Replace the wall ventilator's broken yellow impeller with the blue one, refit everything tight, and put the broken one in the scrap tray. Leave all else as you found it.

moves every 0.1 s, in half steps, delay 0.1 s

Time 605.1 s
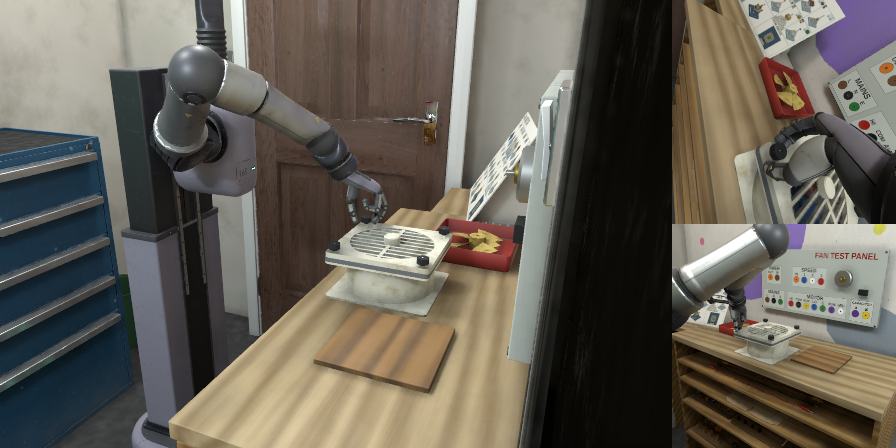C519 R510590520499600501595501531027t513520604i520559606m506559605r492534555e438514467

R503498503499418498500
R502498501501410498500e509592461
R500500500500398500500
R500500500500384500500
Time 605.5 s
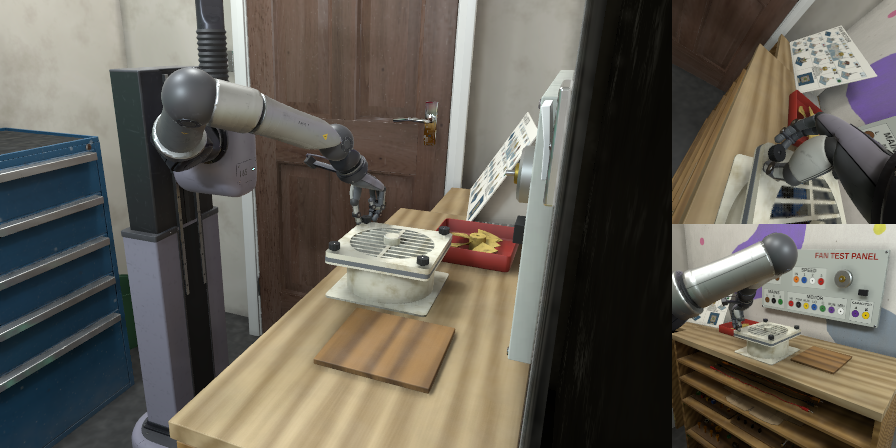C519 R511590520500600500567500574027t513520604i520559606m506559605r492534555e439528461

R499498504501376498500
R498498506502372499500e575548527
R499498504502370499500
R499498504500370500500
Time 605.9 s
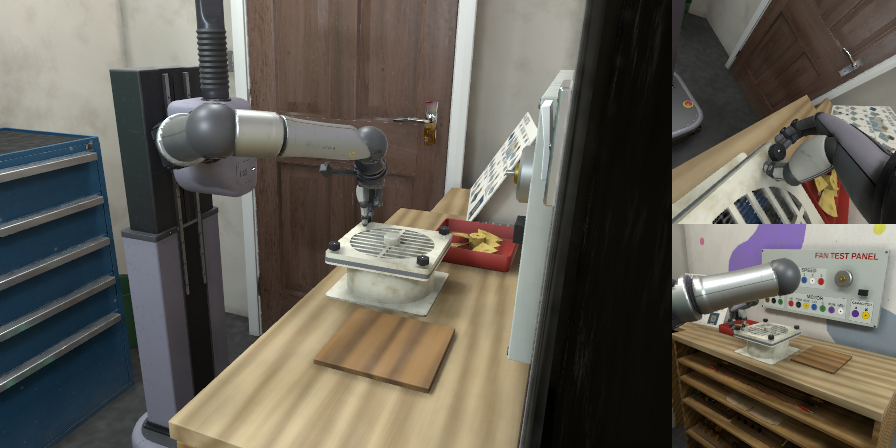C519 R511590520500600500498500600027t513520604i520559606m506559605r492534555e452537465

R499498504500370500500
R499498504500370500500e580510570
R499500502500388500500
R499498502500430500500
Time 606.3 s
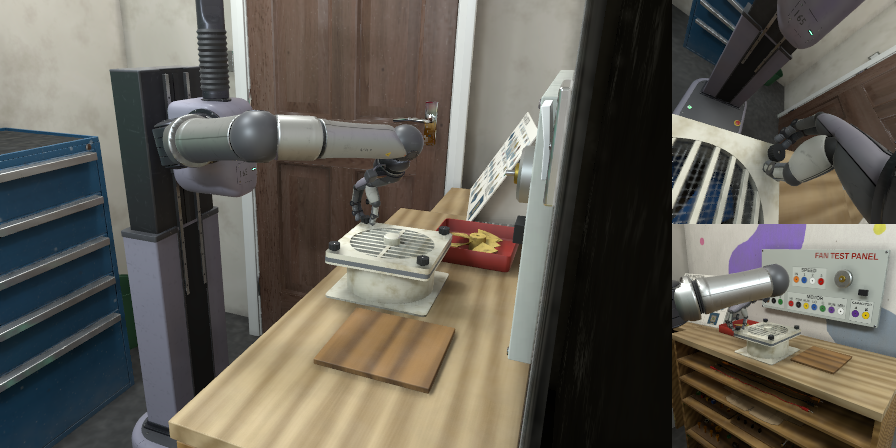C519 R511590520500600501426500568027t513520604i520559606m506559605r492534555e466539476

R498498501498468499500
hold
hold
hold
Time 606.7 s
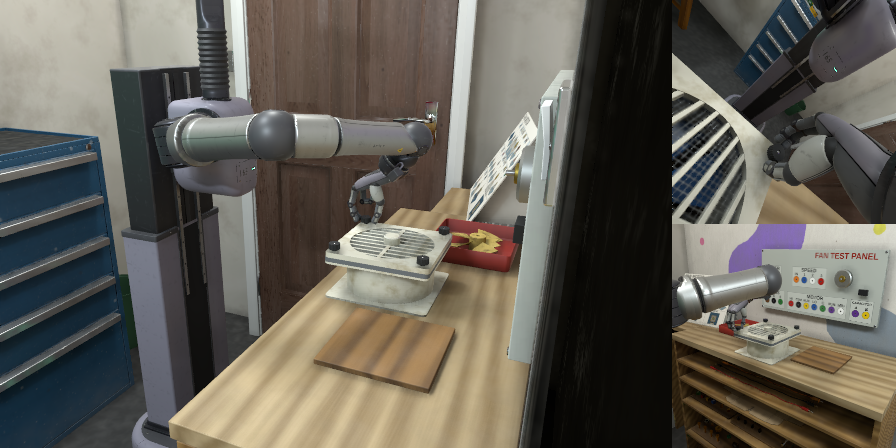C519 R511590520500600501413500550027t513520604i520559606m506559605r492534555e468539478

R499500502500502500500t500504500i500494500m500495500
R499500502500504500500
Ri500494500m500495500
R499500502500512500500t500504501i500495500m500495500
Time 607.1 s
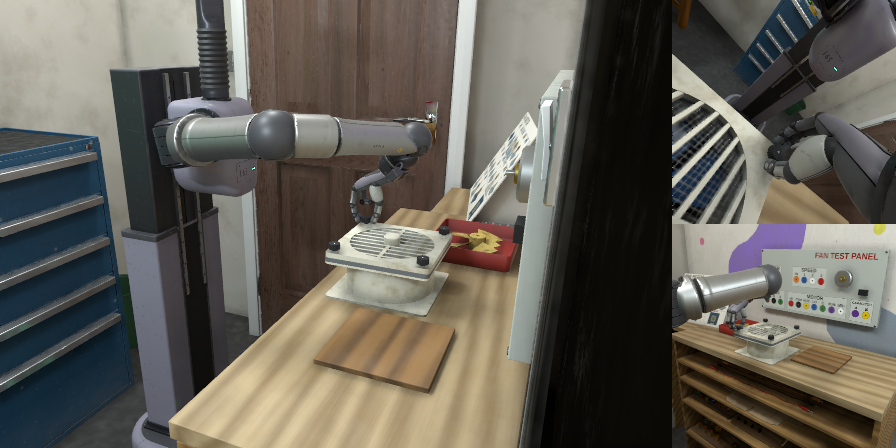C519 R511590520500600501414500551019t513522604i520554606m506554605r492534555e468539478

R499500502500548500500t500501500i500498500m500499500
R498498501500590500500t500507498i500496498m500497498r500500499e452498449
R498498499500618500500t501512496i499494497m499495497r500500497
R498498499500628500500t502511497i499495498m499496498e415494431
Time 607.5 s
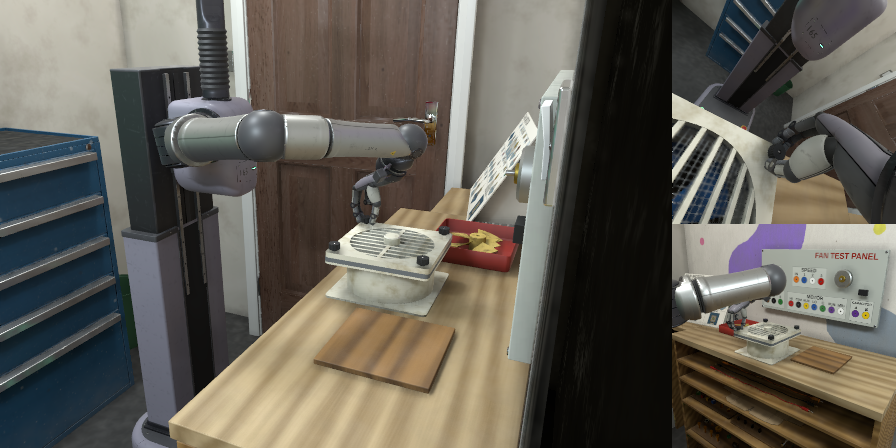C519 R511590520500600500445500583016t511524604i520552605m505553605r492534554e461538471

R499498502500630500500t503511497i499495499m500495499
R499496502502632501500t503511497i499494498m500495498r500500498
R499496502502632499500t503512497i499492498m500493498r500500498
R499498502502630499500r500500498e423450477
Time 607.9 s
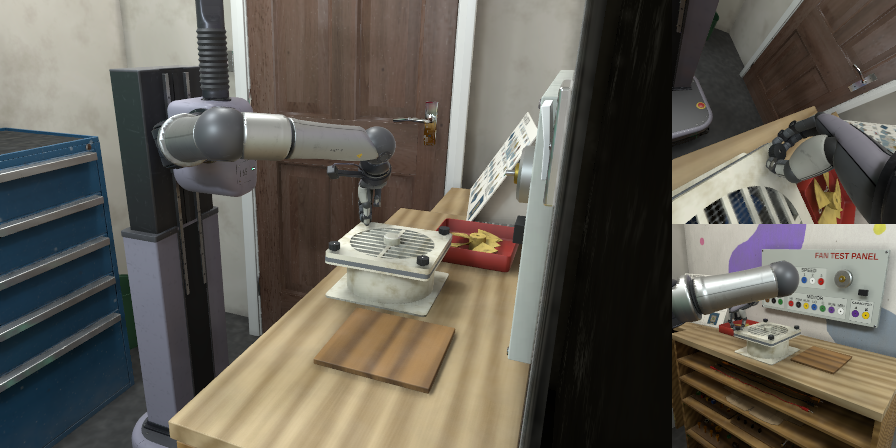C519 R511590520500600499523501597015t512525604i520552605m505553605r492534551e445534462

R499496504502618499500
R499496504502606499500r500500498
R499498504501592498500
R499498504500582500500
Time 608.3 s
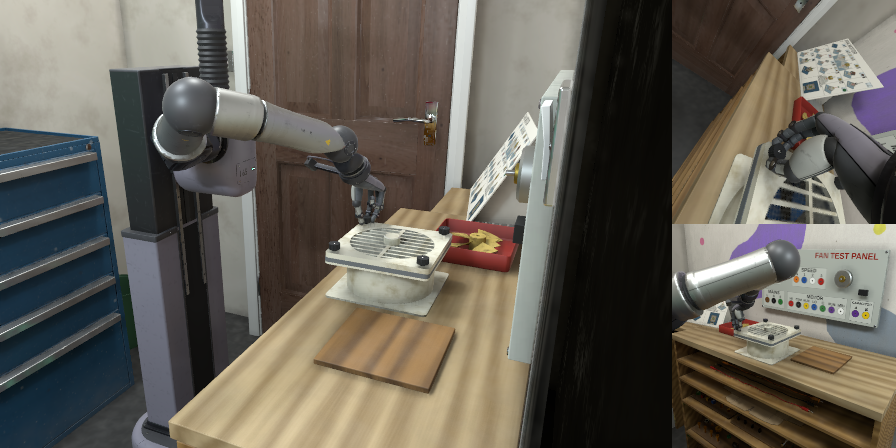C519 R511590520500600500579500561015t512525604i520552605m505552605r492534549e438520463

R497498503500580500500t503513496r500501499
R498498501501582502500
R498498501500596500500
R499498502500612500500
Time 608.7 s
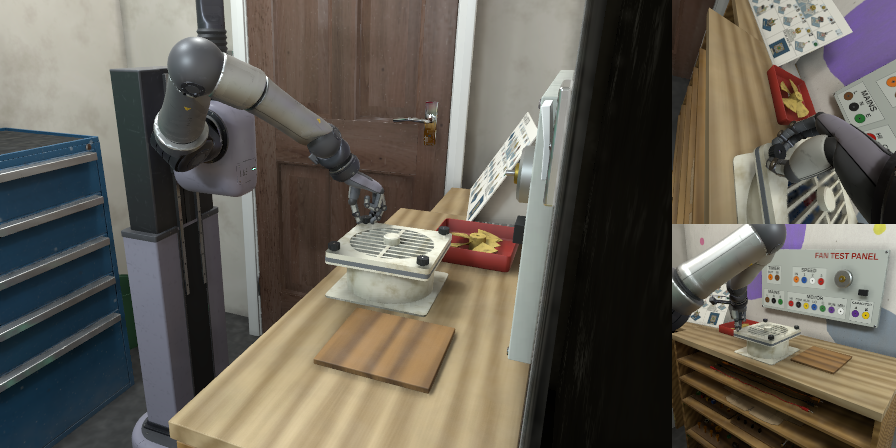C519 R511590520499600501599501514014t512525604i520552605m505552605r492535548e440509472

R501498502501626498500t504513496r500501499
R503496503498632499500
R503496503498634499500
R501498502498632499500
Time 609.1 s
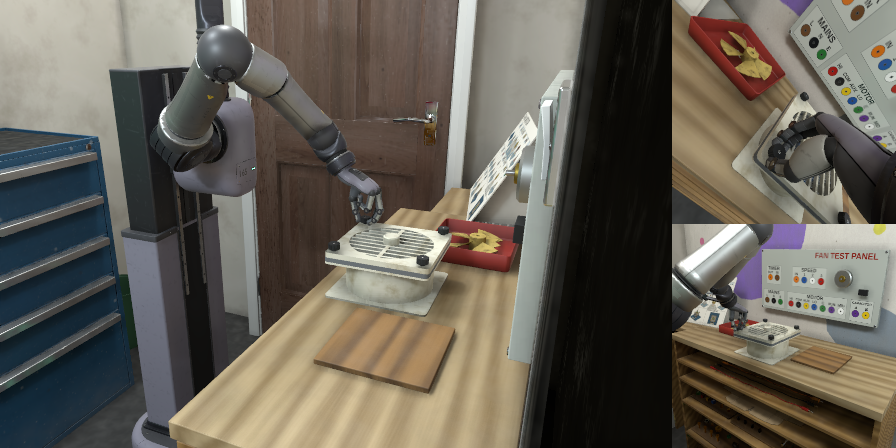C519 R511590520500600501580501440015t513525604i520551605m505552605r492536547e452504485

R501498502498632499500
R499496502500632500500e563516572
R499498502499634502500
R499498502501630502500e550534543
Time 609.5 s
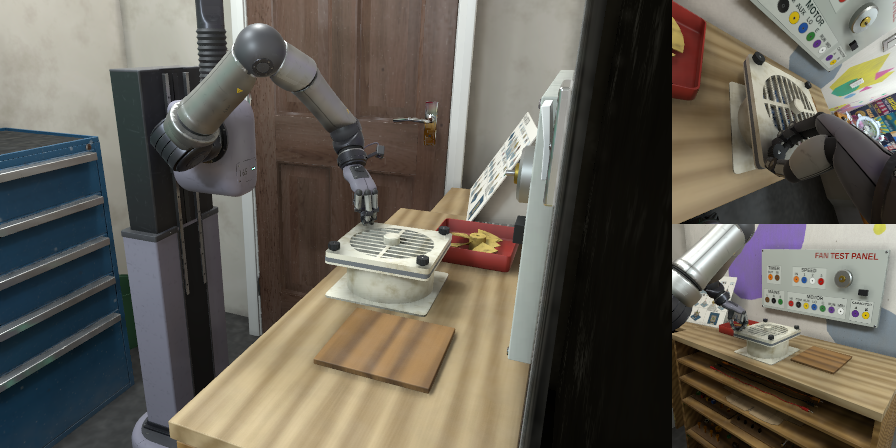C519 R511590520501600501511501401015t513524604i520551605m505551605r492536547e463506498

R499498504499596502500
R499496504499552502500
hold
hold
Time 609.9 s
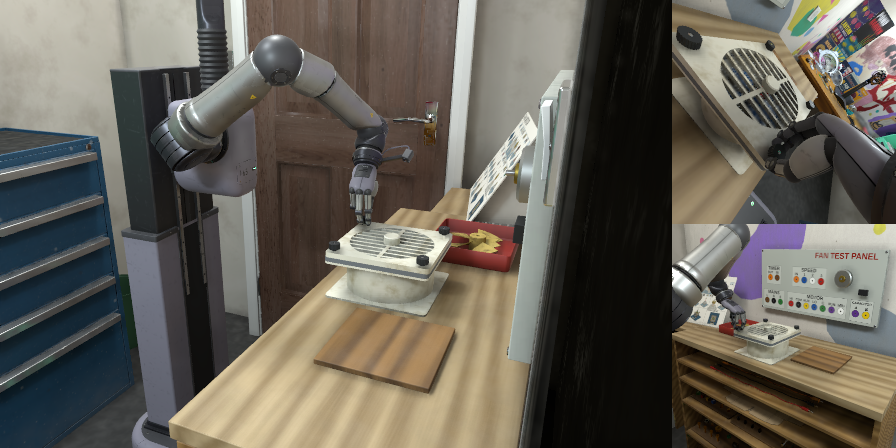C519 R511590520500600500469500405015t513524604i520551605m505551605r492536547e468509502

hold
hold
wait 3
R499496502500490500500t502508498i499495499m500497499
R499496502500476500500t500501500i500499500m500499500
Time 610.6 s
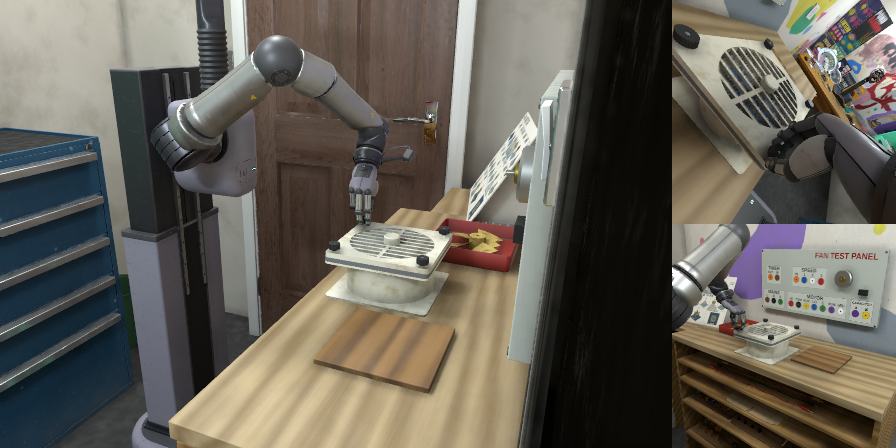C519 R511590520500600500470500405015t513524604i520552605m505552605r492536547e468509502

R499496502500440500500t500499500i500501500m500501500e479484480
R499498502501404498500t500497500i500502500m500502500
R499498502501380498500t500497500i500503500m500504500e452474449
R499498502500372500500t500496500i500506500m500506500r500499501
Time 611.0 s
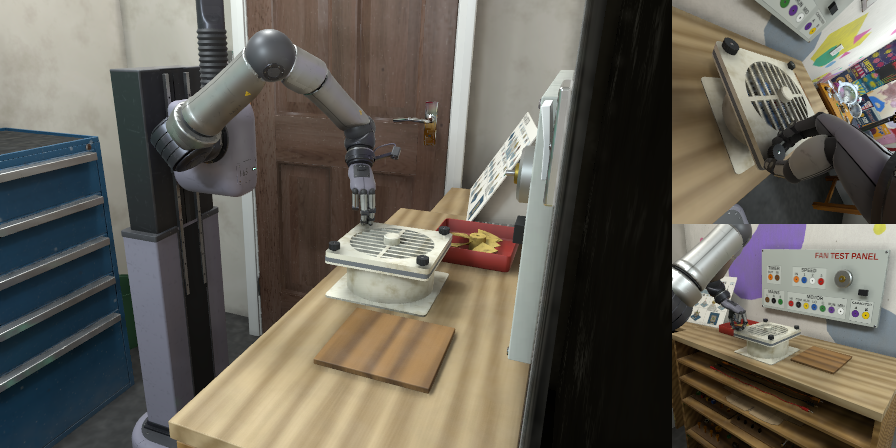C519 R511590520501600501520500402020t513522604i521554606m505554606r492536547e462505497

R498498501500372500500r500499504e438490425
R498498501498372499500t500499500r500498505
R497498503500370500500i499501500r500498505
R497498503500370500500r500499505e425524411
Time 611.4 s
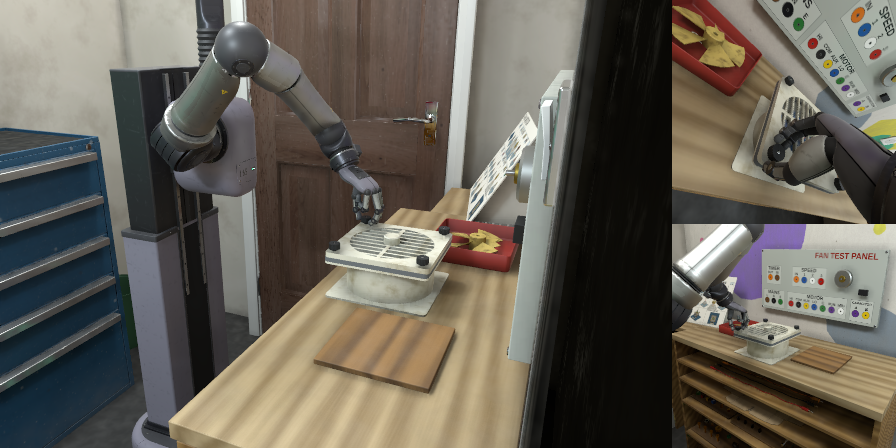C519 R511590520500600501584500446027t513519604i520559606m505559606r492534552e451504484

R498500501500372500500
R498500501501376498500e438520445
R499500502501392498500
R501498502501410498500
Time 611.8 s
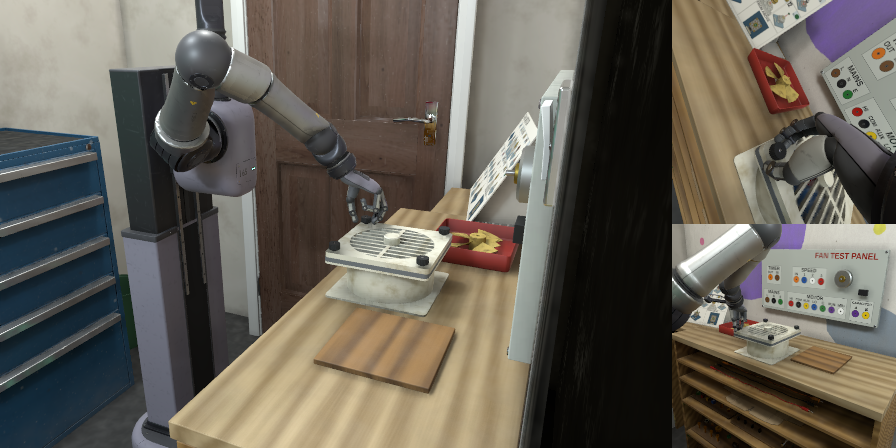C519 R510590520499600501598501519027t513520604i520559606m505559605r492533555e439507473

R503496503499422496500
R504496501499428496500
R502498501501422498500
R500500500500412500500
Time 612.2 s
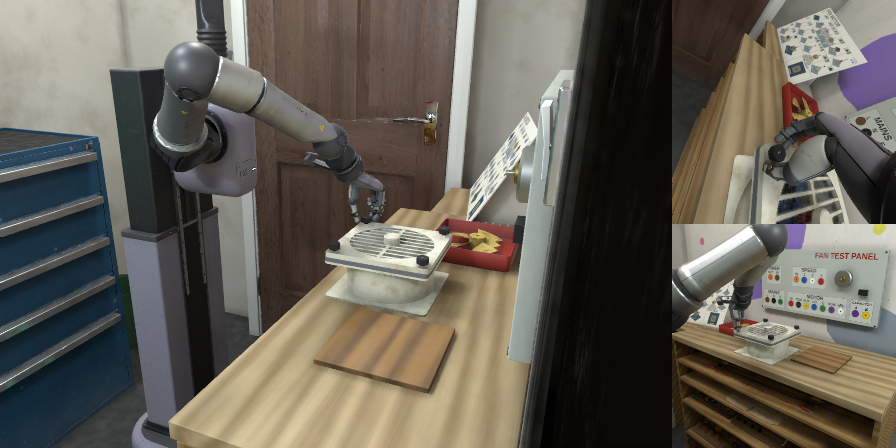C519 R511590520500600500579500562027t513520604i520559606m505559606r492533555e438516466

R500500500500398500500
R499500502500384500500
R501498504501374498500
R500498506501370498500
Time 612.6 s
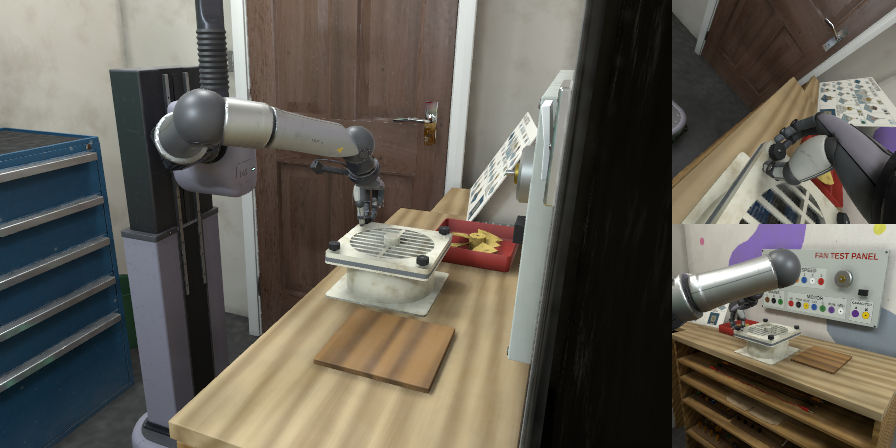C519 R511590520499600500523500597027t513520604i520559606m505559606r492533555e445532462

R499498504501368498500e589536546
R499498504500368500500
R499500502500368500500
R499500502500370500500
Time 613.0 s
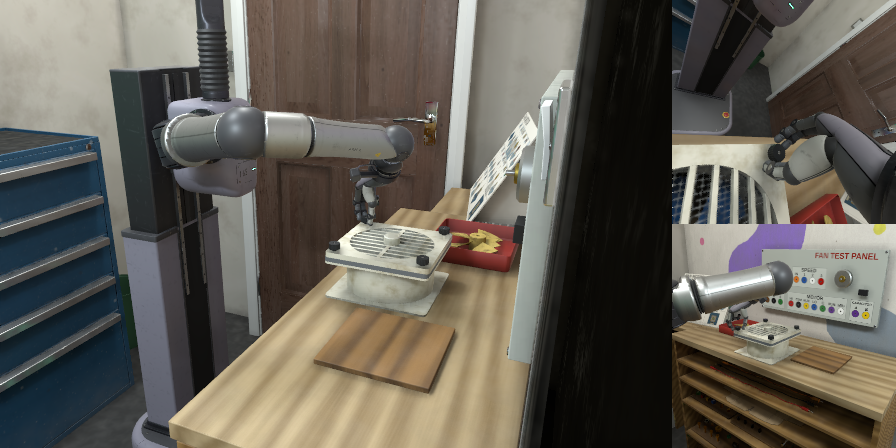C519 R511590520500600500445500583027t513520604i520559606m505559606r492533555e461537471

R497498503500398500500
R497498503500442500500
R498498501
hold
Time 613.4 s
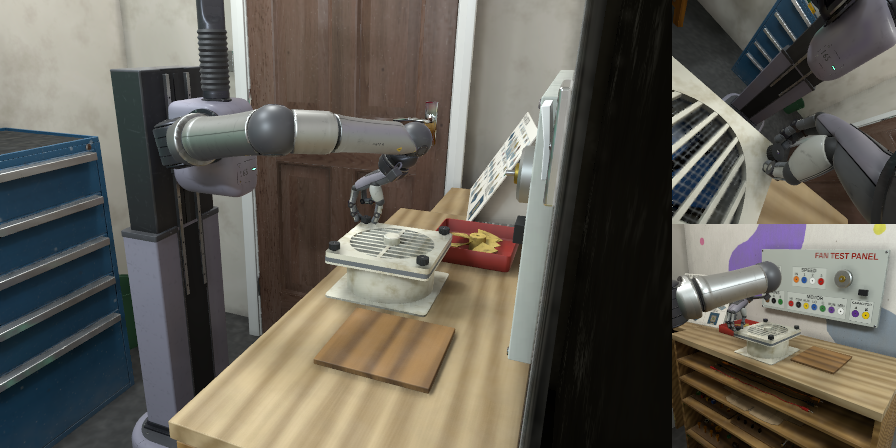C519 R511590520500600501414500550027t513520604i520559606m505559606r492533555e468537479

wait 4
R500500500
hold
hold
R498500501
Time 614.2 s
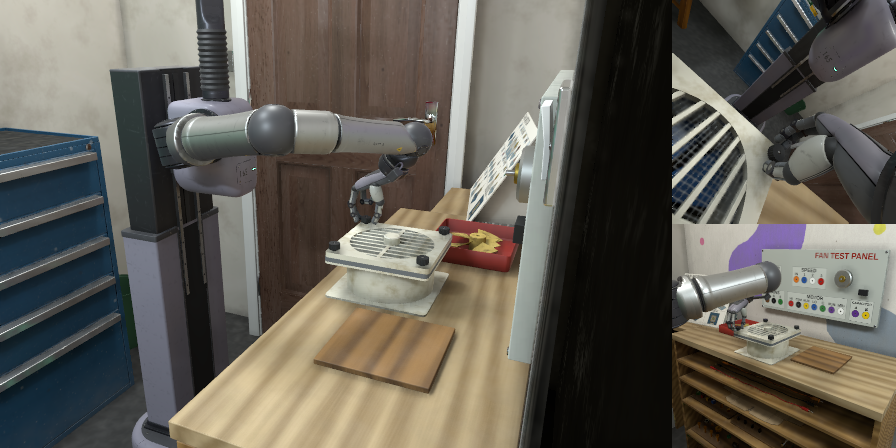C519 R511590520500600501414500550027t513520604i520559606m505559606r492533555e468537479

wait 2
Rt500505500i500493500m500494500
R499498502498502499500
Ri500493499
R499500502500510500500t500504500m500495499
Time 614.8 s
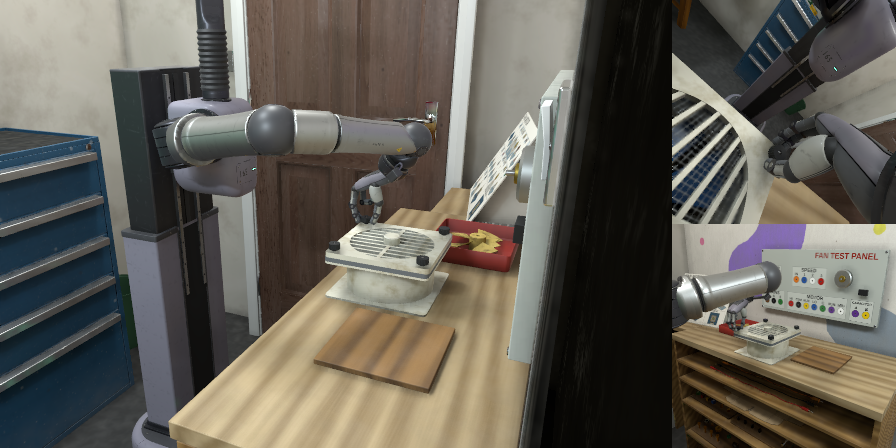C519 R511590520500600500414500551018t513523605i520553606m505554606r492533555e468537479

R499500502500548500500t500503499i500497499m500498499e475508470
R499500502500592500500t500508498i499495499m500496498r500501498
R499500502500620500500t501512496i499493498m500495497r500500497
R499498502502630501500m500495498
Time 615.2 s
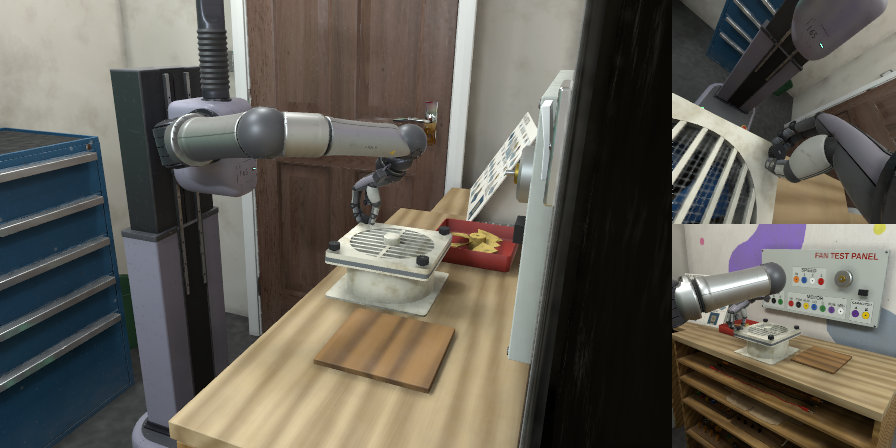C519 R511590520501600500445501584015t512525604i520552606m505553605r492534554e460537471

R499498502502634501500t503512497i499492498m500494498r500500498
R499498502502634501500t504512497r500500498e407476447
R499498502502634501500i498492497r500500498
R501498502502630499500t506512496r500500498
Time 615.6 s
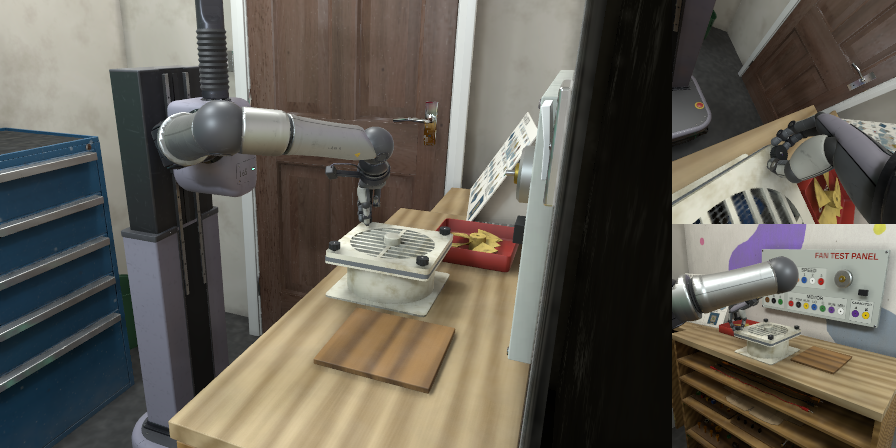C519 R511590520500600499524501597014t511526604i522551606m505555605r492534551e445532462

R504498501502620499500
R501500502502606499500t503510497i498496499m500490496r500500498
R499498502500588500500
R499498502500574500500
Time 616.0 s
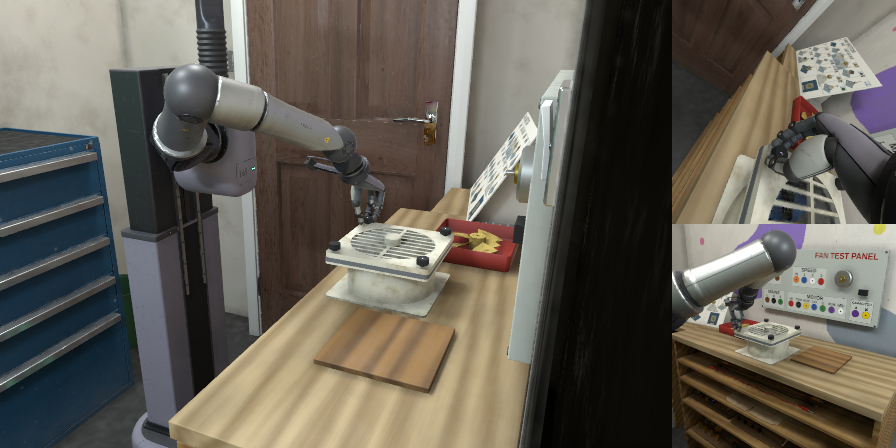C519 R511590520501600500580499560013t514526604i520550605m506554605r492534549e438514467

R500498500500562500500t501510497m499491497r500501499
R498498499501552502500e513412601
R496500499501548502500
R498500499501556502500
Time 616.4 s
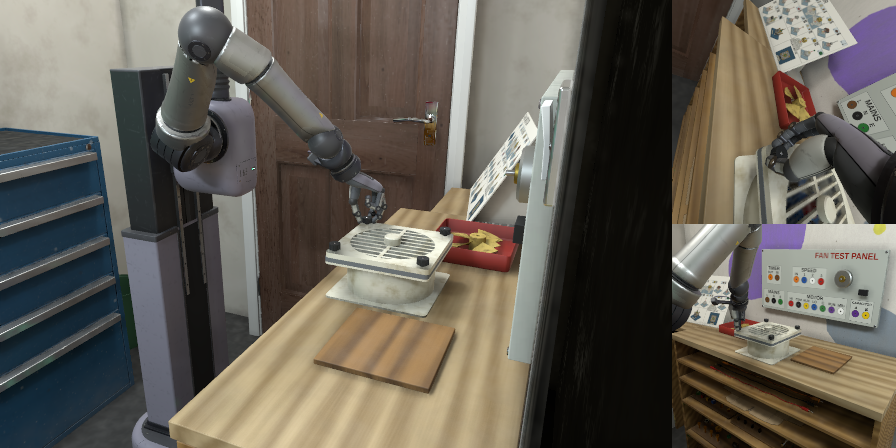C519 R511590520500600500595500530013t514526604i519549605m505554605r492535548e441498484

R499500498500582500500t501510497r499501499
R500498500500610500500e537504523
R502498501501628498500i500496498m500493497
R501498502501634498500
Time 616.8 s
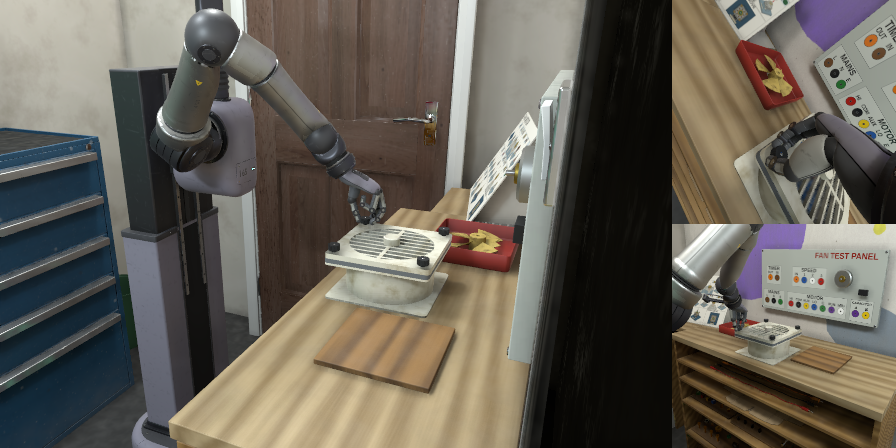C519 R511590520500600500596501471013t513526604i520549605m505554605r491536547e446498487

R501498502500634500500
R499498502500634500500
R499498504500634500500t501510497i499497499m500491497r500501500e562516575
R497498503500632500500
